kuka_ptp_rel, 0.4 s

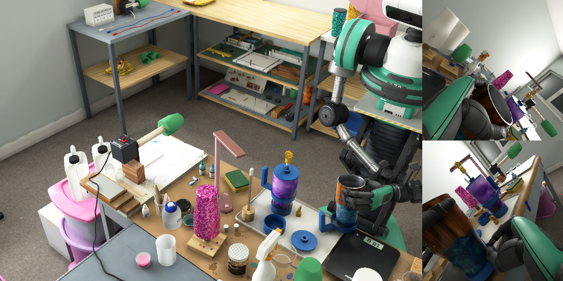R joints 13 3 -68 76 108 89 6, 430 15 50, 96 21 -20, 21 -98 0, 0, tips 16 40 120, 16 61 124, 6 43 72, -10 40 63, -21 40 57. L joints 52 53 -94 104 85 34 55, 461 20 172, 15 -99 -5, -98 -15 -10, 74, tips 18 -2 124, 21 -90 125, 4 -90 125, -13 -91 121, -27 -92 107. Torso joints 286. Base. Camera 1502 286 1051, -63 -51 -58, -63 78 0

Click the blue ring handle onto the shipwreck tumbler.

R: GRIP(4.9)
L: GRIP(59.1)
